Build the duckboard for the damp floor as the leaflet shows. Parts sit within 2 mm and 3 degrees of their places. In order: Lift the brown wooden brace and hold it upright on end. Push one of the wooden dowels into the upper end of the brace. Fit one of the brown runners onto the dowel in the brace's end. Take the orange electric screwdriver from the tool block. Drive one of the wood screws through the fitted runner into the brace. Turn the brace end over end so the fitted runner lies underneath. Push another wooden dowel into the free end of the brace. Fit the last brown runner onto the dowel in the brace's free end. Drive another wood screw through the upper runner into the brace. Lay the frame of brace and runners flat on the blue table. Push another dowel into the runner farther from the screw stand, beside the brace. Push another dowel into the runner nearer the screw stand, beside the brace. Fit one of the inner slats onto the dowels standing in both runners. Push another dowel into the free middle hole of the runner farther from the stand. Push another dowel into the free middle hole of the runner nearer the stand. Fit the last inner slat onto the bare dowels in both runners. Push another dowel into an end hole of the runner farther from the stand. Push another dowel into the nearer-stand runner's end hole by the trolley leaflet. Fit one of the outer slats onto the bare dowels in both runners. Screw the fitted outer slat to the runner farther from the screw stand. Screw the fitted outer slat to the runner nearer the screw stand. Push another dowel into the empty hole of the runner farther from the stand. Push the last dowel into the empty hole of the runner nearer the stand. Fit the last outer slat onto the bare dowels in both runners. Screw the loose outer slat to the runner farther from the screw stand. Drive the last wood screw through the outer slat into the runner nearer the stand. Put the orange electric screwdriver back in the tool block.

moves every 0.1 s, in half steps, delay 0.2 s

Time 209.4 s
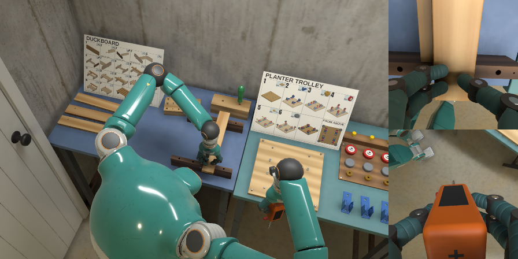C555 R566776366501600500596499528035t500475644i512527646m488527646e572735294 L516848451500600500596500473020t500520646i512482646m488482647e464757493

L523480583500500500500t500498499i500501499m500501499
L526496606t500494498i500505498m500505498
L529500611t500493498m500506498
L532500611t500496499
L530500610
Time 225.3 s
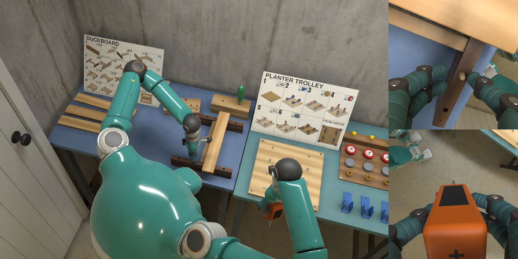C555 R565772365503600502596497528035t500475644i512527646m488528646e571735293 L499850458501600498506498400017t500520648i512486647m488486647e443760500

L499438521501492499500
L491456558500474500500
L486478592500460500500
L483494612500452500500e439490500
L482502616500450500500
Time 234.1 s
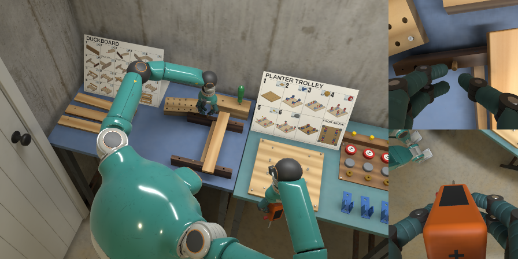C555 R565773365502600502596497528035t500475644i512527646m488528646e571735293 L514843517498600505590504456011t500515645i512485646m488487646e445760500

L496514507
L500516500
L500516500
L500520500
L500524500
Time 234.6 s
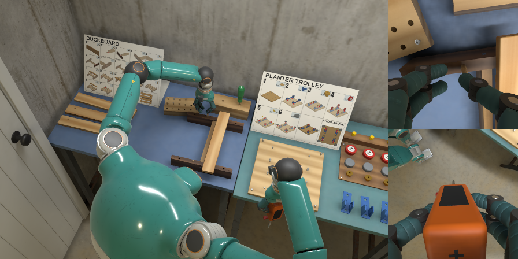C555 R565773365502600502596497528035t500475644i512527646m488528646e571735293 L512845520500600500590500456012t500515645i512485646m488486647e444763500

L497532500t500501501
L496538501t500503502e508512500
L494538503
L493538504t500506504
L490542504t500508505
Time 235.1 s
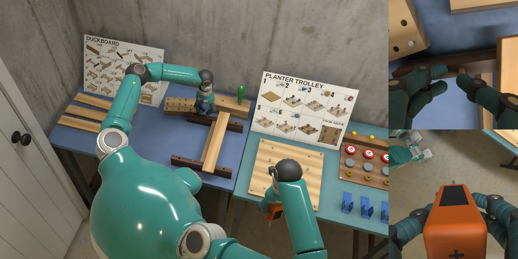C555 R565773364502600502596497528035t500475644i512527646m488528646e571735293 L513848519502600500590498456008t500511642i512485646m488486647e445764500

L489542506t500509505
Lt500511506
Lt500513507
Lt500514507
Lt500515507
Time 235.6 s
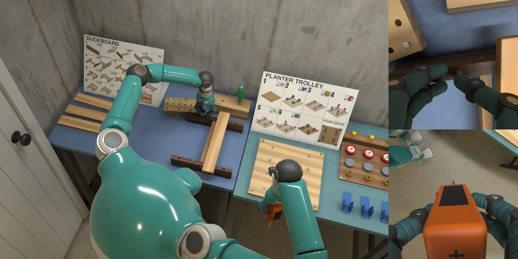C555 R565773364502600502596497528035t500475644i512527646m488528646e571735293 L513850519502600500590498456007t500510642i512485646m488486647e445765500

L489538506t500516508
L489542506t500517508
L489546506t500518508
Lt500519508
Lt500521508
Lt500522508
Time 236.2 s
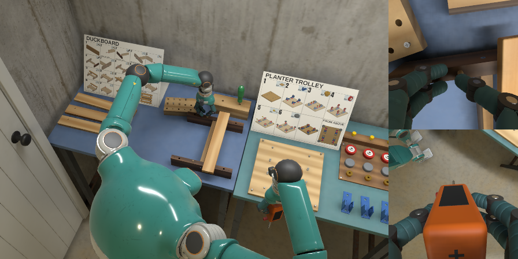C555 R565773364502600502596497528035t500475644i512527646m488528646e571735293 L513850519503600500590497456008t500511644i512485646m488486647e445765500

L490544504t500522507
Lt500522507
L490542504t500526506i500498500m500497500
L492516503t500536505i500489500m500489500
L490484504500498506500t500547501i500481500m500481500
L477452503500490503500t500550498i500480500m500480500
L453424511501480501500t500508497
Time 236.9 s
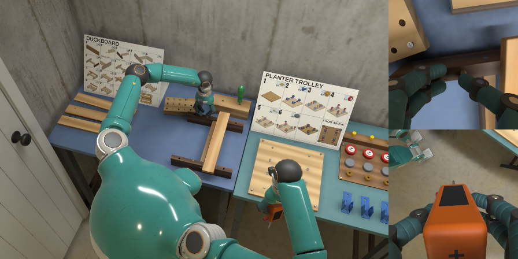C555 R565773365502600502596498528035t500475644i512527646m488528646e571736293 L511850520500600499590499456047t500540648i512476646m488476647e444764501

L417450514501470501500t500487499
L393492519499460501500t500481501
L382514525499456501500
L382516525499456501500t500495500m500499500e408486489
L383514523499456501500e413486483
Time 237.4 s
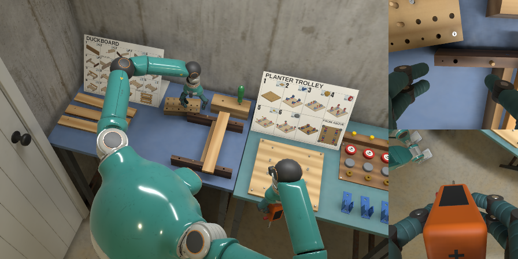C555 R565772364503600502596497528035t500475644i512527646m488528646e571735292 L493839524501600500598499480063t500543646i512463646m488463647e423756500

L383510520499454501500e418490479
L382512522499456501500e420492476
L383514523499456501500
L383514523499456501500
L383510523500456500500
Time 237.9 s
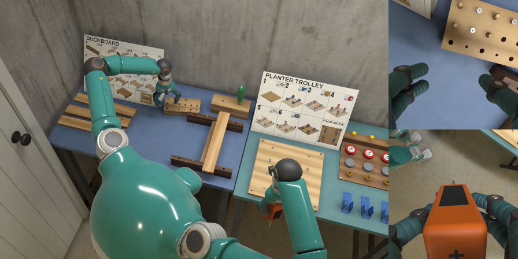C555 R565772365503600502596497528035t500475644i512527646m488528646e571736293 L461842530500600500598500521060t500540646i512463646m488462647e400753494

L383512523500456500500
L383512523500456500500
L383512523499456501500
L383512523500456503500
L384512522500456503500
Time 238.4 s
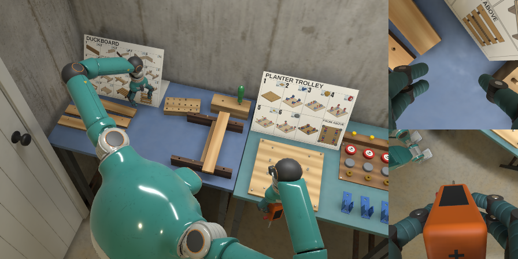C555 R565772365503600502596497528035t500475644i512527646m488528646e571735293 L430844536501600500581499559060t500540646i512463646m488462647e385752485

L384510522500456500500
L383510523500456500500
L386512523500456500500
L399518521500460500500
L413528518500468500500
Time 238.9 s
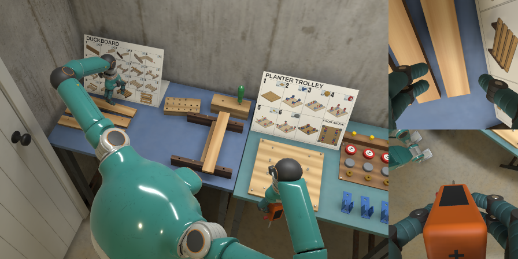C555 R565772365502600502596497528035t500475644i512527646m488528646e571735293 L396847543500600500546500589060t500540646i512463646m488462647e379751481

L448538511500480503500
L480540503
L500528500
hold
L500502500
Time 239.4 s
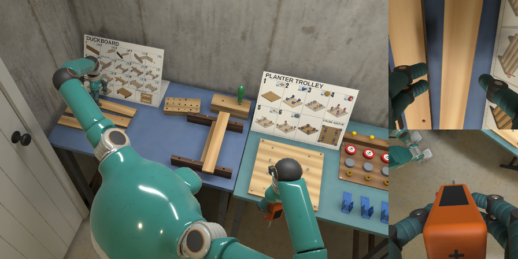C555 R565772365502600502596497528035t500475644i512527646m488528646e571735293 L383855546499600500531501595060t500540646i512463646m488462647e381755484

hold
L501504501
L507518504500504500500
L513536507500508497500
L509542506
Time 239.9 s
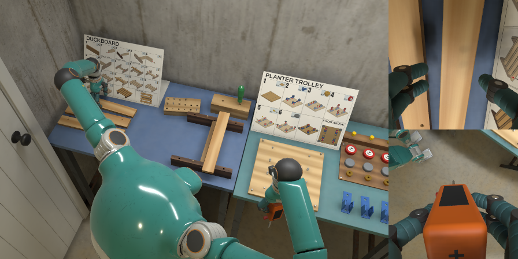C555 R565772365502600502596497528035t500475644i512527646m488528646e571735293 L384857546500600500532500595060t500540646i512463646m488462647e382756485

L503540503500504500500t500497500i500503500m500503500e522518518
L500534500t500488500i500511500m500512500
L503528500t500488500i500511500m500511500
L499518499t500491498i500507499m500507499
Lt500478493i500516496m500515496
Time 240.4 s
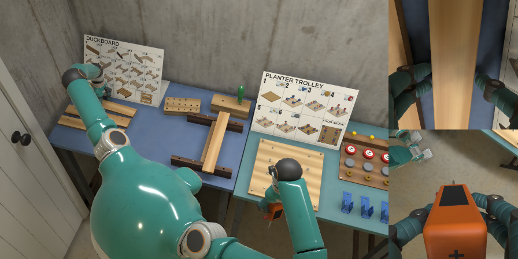C555 R565773365502600502596497528035t500475644i512527646m488528646e571735293 L385866547500600500535500594048t500534646i512468647m488469647e386761489

Lt500465485i500526491m500526491
Lt500462483i500529490m500529490
Lt500461483i500531490m500531490
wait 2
E504504
E514514
E522522
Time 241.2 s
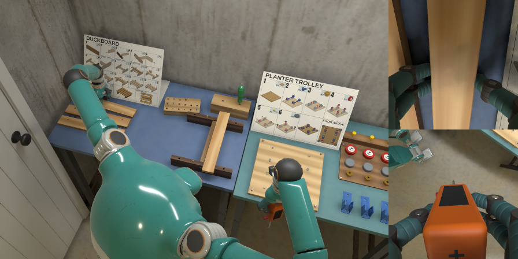C555 R565773365502600502596497528035t500475644i512527646m488528646e571735293 L385867547500600499535501594045t500531645i512469646m488469646e387761489

E520521
hold
hold
hold
hold
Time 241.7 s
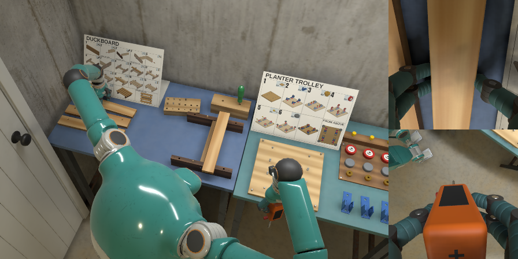C555 R565773365502600502596497528035t500475644i512527646m488528646e571735293 L385867547500600499535501594045t500531645i512469646m488469646e387761489

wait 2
L501472502
L506442498
L532432485502512499500
L563442466500524500500
L590462457500532500500
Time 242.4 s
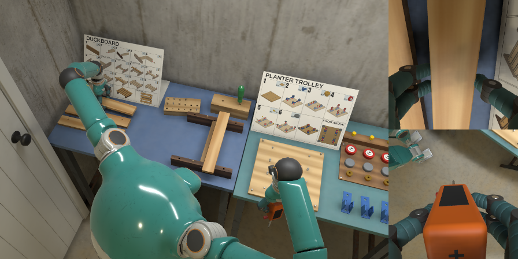C555 R565772365502600502596497528035t500475644i512527646m488528646e571735293 L388858546500600500538500592045t500531645i512469646m488469646e383756485

L600478450500536500500
L604486449498538501500
L603486451500538500500
L603486448499538498500
L604486446499538498500
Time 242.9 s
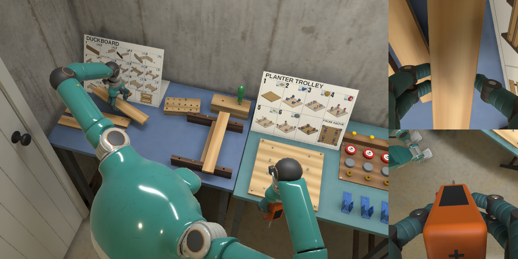C555 R565773365502600502596497528035t500475644i512527646m488528646e571735293 L414851533500600500566500575045t500531645i512469646m488469646e379751481

L606486448499538498500
L603488451499536498500
L604488449500536500500e542500530
L606486448498538501500
L604484449497538500500
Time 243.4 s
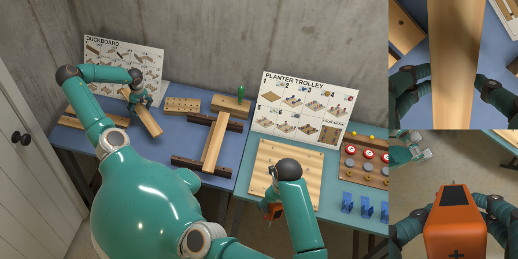C555 R565773365502600502596497528035t500475644i512527646m488528646e571735293 L442848519500600500588500547045t500531645i512469646m488469646e386752486

L603488448497538500500
L603486448499538498500
L603486448499538498500
L604486449500538500500e586500529
L606486448500538500500
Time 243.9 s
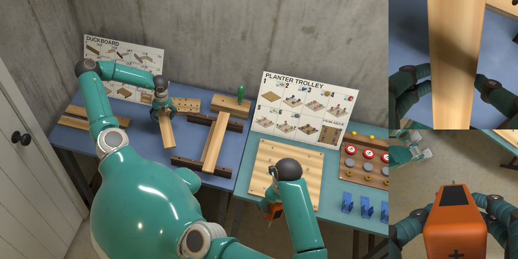C555 R565773365502600502596497528035t500475644i512527646m488528646e571735293 L470844505500600498599500514045t500531645i512469646m488469646e403753495

L606486448500538500500
L603488448499536498500
L593494454499532498500
L578502462499528498500e582506503
L546520476502518499500
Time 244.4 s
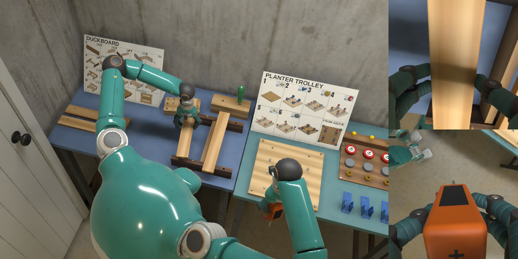C555 R565773365502600502596497528035t500475644i512527646m488528646e571735293 L499841490499600498597501477045t500531645i512469646m488469646e429754500

L516532491
L500522500
L497508503
L498500501
hold
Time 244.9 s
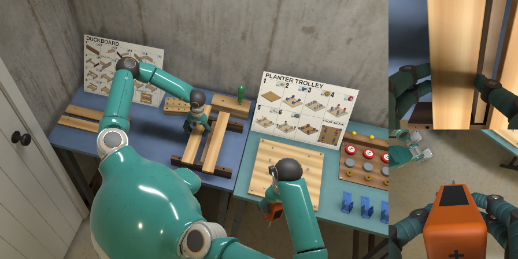C555 R565772365502600502596497528035t500475644i512527646m488528646e571735293 L503846488499600499596500472045t500531645i512469646m488469646e436756501

hold
hold
L500500500
L499502498
hold
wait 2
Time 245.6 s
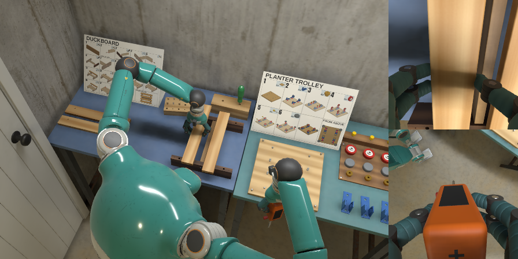C555 R565773365502600502596497528035t500475644i512527646m488528646e571735293 L503846488500600499596500472045t500531645i512469646m488469646e436757501

L513502494t500462484i500532489m500531489
L526504488502500499500
L522508489
L509510495
L500508500
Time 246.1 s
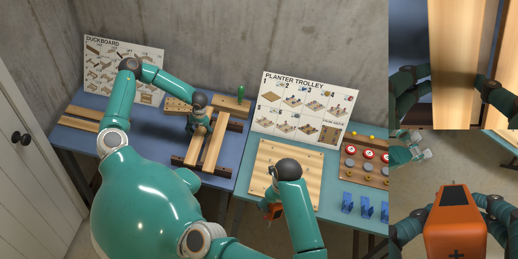C555 R566773365502600502596497528035t500475644i512527646m488528646e571735293 L507847486500600500596500472045t500531645i512469646m488469646e440758500

hold
hold
hold
L500504500
L500510500499500498500
L499514498
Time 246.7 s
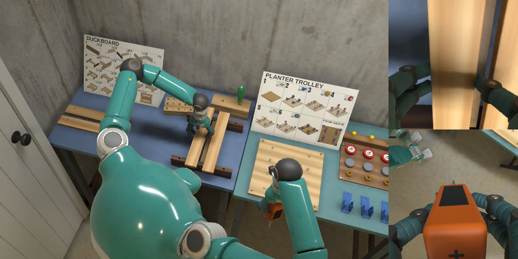C555 R565773365502600502596497528035t500475644i512527646m488528646e571735293 L507849486500600500596500472045t500531645i512469646m488469646e440759500

L498514501
L498514501
L498518501
L498522501
L498526501
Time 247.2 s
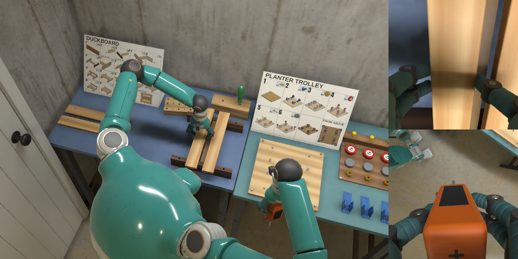C555 R565773365502600502596497528035t500475644i512527646m488528646e571735293 L507851486501600500596499472045t500531645i512469646m488470646e440760501

hold
hold
hold
L498512501t500479494i500516497m500516497
L499504498t500501500i500501500m500501500
L500502500t500501500i500499500m500499500
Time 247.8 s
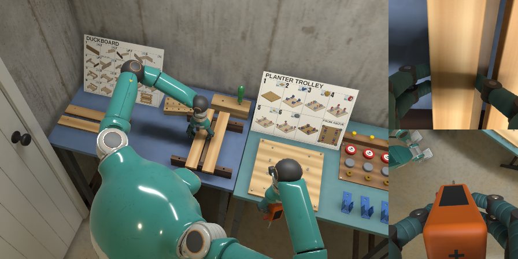C555 R565773365502600502596497528035t500475644i512527646m488528646e571735293 L507852486501600499596499472046t500532645i512469646m488469646e441760501

L500498500t500502500i500498500m500498500
L500472500t500503500i500497500m500497500
L499448496501500502500i500497500m500497500
L494458478t500502500e495470494
L487486458t500496501i500504501m500504501e499482496
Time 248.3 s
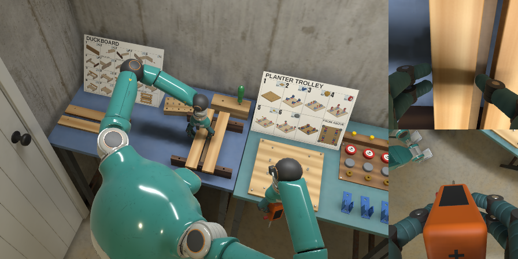C555 R565772365503600502596497528035t500475644i512527646m488528646e571735293 L507845485500600500596500472054t500536645i512465646m488465646e439758500

L485500449t500489501i500511501m500511501e500492497
L484502448t500488500i500512500m500512500e503496500
L485500449t500487500i500512500m500512500e504496499
L485500449t500495499i500503499m500503499e506496498
L487498448t500484494i500512496m500512496
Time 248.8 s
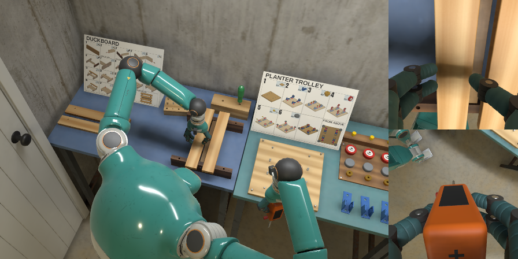C555 R565772365502600502596497528035t500475644i512527646m488528646e571735293 L503844472500600500596500472028t500522646i512478647m488478647e440755500

L487500448t500496500i500505500m500505500
L485500449i500502501m500502501
L485502452t500499500i500501500m500501500
L487512458t500482492i500513495m500513495
L491522468t500502501i500500501m500500501
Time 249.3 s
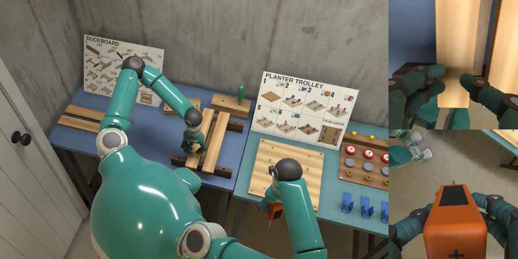C555 R565773365502600502596497528035t500475644i512527646m488528646e571735293 L499844460500600500596500472016t500516645i512483646m488483646e443755499

L496528483t500507503
L498526494
L500524500
L500530500t500504501m500497501
L498530501t500505502i500497502m500496502
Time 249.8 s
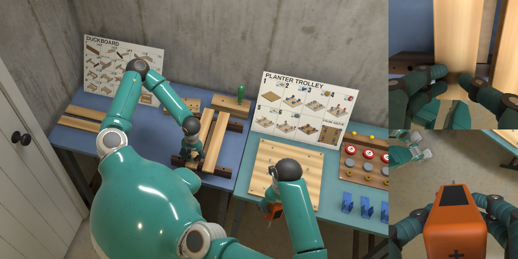C555 R565772365503600502596497528035t500475644i512527646m488528646e571735293 L498848455500600500596500472012t500515644i512485645m488486645e446758499

Li500497502
Lt500504502
Lt500498500i500502500m500502500
L498524501t500495499i500504500m500504500
L498500501t500498500i500502500m500502500e499492498
L501474507t500503501i500498501m500498501
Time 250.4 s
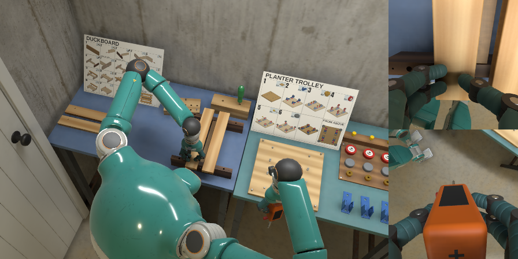C555 R565773365502600502596497528035t500475644i512527646m488528646e571735293 L498848455500600500596500472012t500514643i512485645m488485645e447758499

L513470542t500509503i500493502m500493502
L521482579
L527496601t500505501
L529500607
L529500607
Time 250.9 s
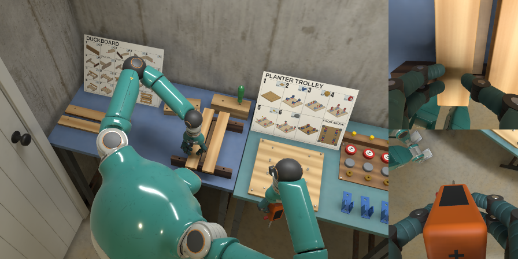C555 R565772365503600502596497528035t500475644i512527646m488528646e571735293 L501844467500600500596500472022t500520646i512481646m488481646e441755500

L529500607e496504501
L528498605e506506500
L528500605502500499500e513512499
L529502607e521518500
L528502603
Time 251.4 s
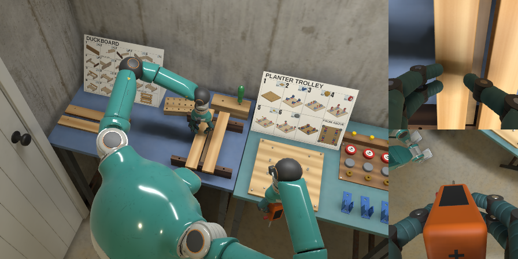C555 R565772365503600502596497528035t500475644i512527646m488528646e571735293 L510844498500600499596500472024t500521645i512480646m488480647e441757500

L522510584
L517518562
L510524533
L504528510
L500526500
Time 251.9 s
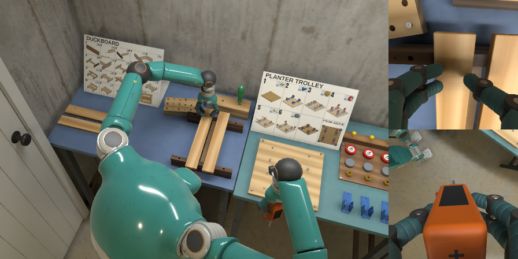C555 R565772365503600502596497528035t500475644i512527646m488528646e571735293 L516846518500600499596500472024t500521645i512480646m488480647e447764500

L500532500
hold
L497528500t500501501i500500501m500500501
Lt500497499i500502500m500502500
Lt500492498i500506499m500506499
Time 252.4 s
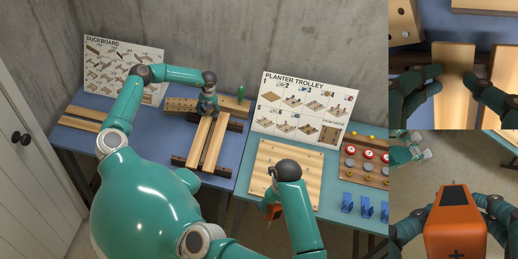C555 R565773364502600502596497528035t500475644i512527646m488528646e571735293 L516848518500600500596500472024t500520645i512479646m488480646e448765499

L497528500t500486495i500511497m500510497
L497532500t500484494i500513497m500513497
L502534499t500491496i500510498m500509498
L503532497t500501501i500502501m500502501
Lt500507504i500497504m500497504
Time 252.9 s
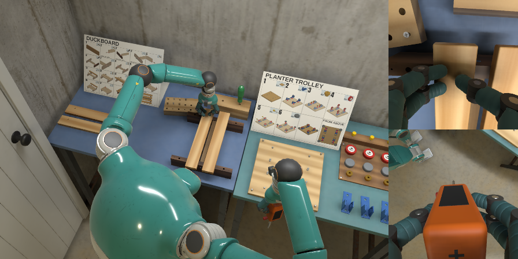C555 R565773365502600502596497528035t500475644i512527646m488528646e571735293 L515849519500600500596501473000t500506640i512489642m488489642e448765500

Lt500510505i500494505m500494505
Lt500511505i500493505m500493505
Lt500512505i500492504m500493504
L500536497t500511505m500493504
L500540497t500511505i500492504m500493504
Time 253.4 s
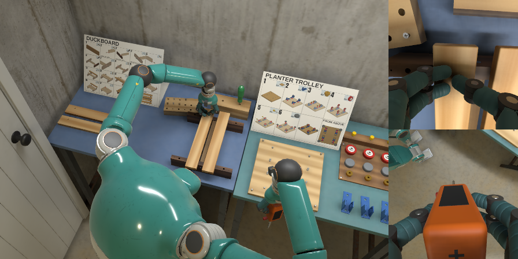C555 R565773364502600502596497528035t500475644i512527646m488528646e571735293 L516849519500600501596500473002t500508640i512489642m488489642e448765500

Lm500493504
hold
Lt500512505
hold
L497536497t500506504i500497504m500497504
L499508498t500495500i500505501m500505501
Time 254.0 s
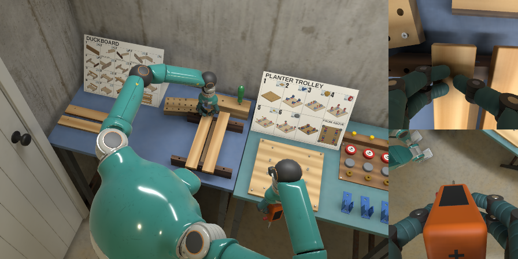C555 R565773364502600502596497528035t500475644i512527646m488528646e571735293 L516849518501600501596500473003t500509640i512488642m488488642e448765500

L494478502t500484492i500514496m500514496
L472456516t500474484i500521491m500521491
L445440534t500512506i500492504m500493504
L416468549
L422500547i500490504
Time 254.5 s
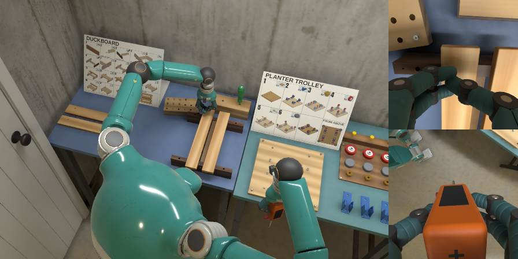C555 R565772364503600502596497528035t500475644i512527646m488528646e571736293 L508840524501600501596499472000t500504640i512493644m488493643e441761501

L459512525498498501500
Lm500498501
hold
hold
hold
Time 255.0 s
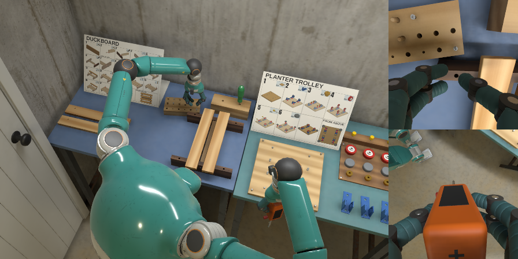C555 R565772365503600502596497528035t500475644i512527646m488528646e571735293 L500841528501600500596499473012t500515645i512486646m488486647e434760501

hold
R500498500 L449492533502500499500
L403498563
L396514566
L423532548
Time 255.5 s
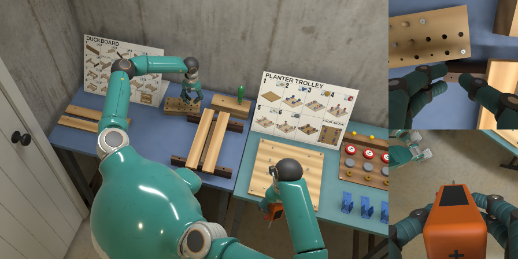C555 R566772364502600502596497528035t500475644i512527646m488528646e571735292 L490839535501600501596499473012t500515645i512486646m488486647e426759501

L460538527
L487540509
L500528500
hold
L499502498
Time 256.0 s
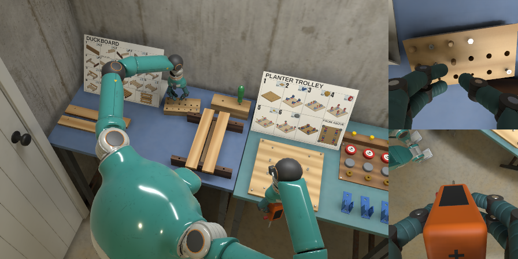C555 R565772365502600502596497528035t500475644i512527646m488528646e571735293 L480848542501600501596499473012t500515645i512486646m488486647e421763501

hold
L500504500
L499520498498498501500
L499536496498498504500
L500538497
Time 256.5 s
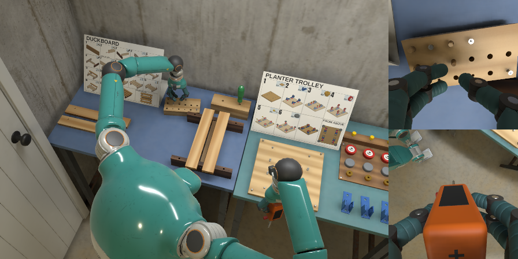C555 R565772365502600502596497528035t500475644i512527646m488528646e571735293 L480850541501600500597500474012t500515645i512486646m488486647e422764501

L500532500
L497530500
L499526498
hold
L500506500
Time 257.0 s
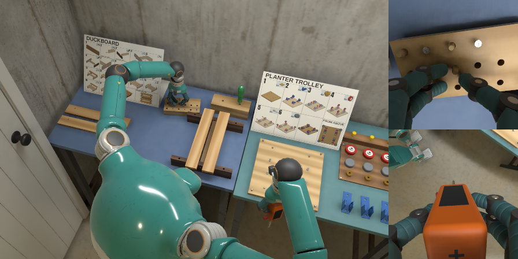C555 R565772365502600502596497528035t500475644i512527646m488528646e571735293 L480858541500600500597500474012t500515645i512486646m488486647e424768502

Lt500496500i500503500m500504500
L500502500t500495500i500504500m500505500
Li500504500m500505500
Lt500495500i500504500m500505500
Lt500495500i500504500m500505500
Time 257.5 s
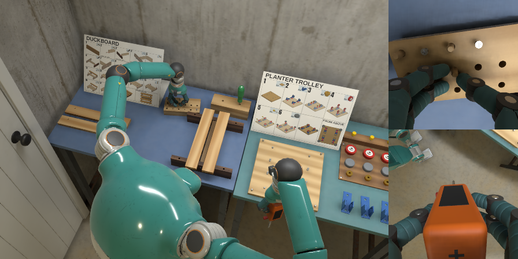C555 R565772365502600502596497528035t500475644i512527646m488528646e571735293 L480858541500600500597500474005t500511645i512489646m488489647e424769502

Lt500495500i500505500m500505500
Lt500498499i500502499m500501499
Lt500496497i500504498m500502498
Lt500495497i500505497m500502498
Lt500494498i500506498m500503499
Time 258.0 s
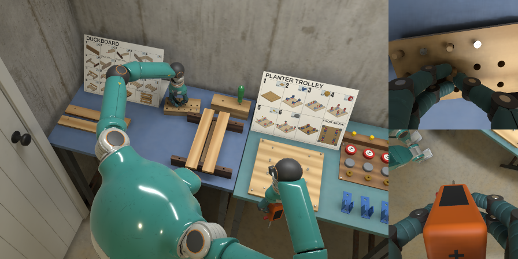C555 R565772365502600502596497528035t500475644i512527646m488528646e571735293 L480858541500600500597500474000t500508645i512491646m488495645e424769502

hold
Lt500495498
hold
L500498500t500497499i500505498m500501500
L500482500
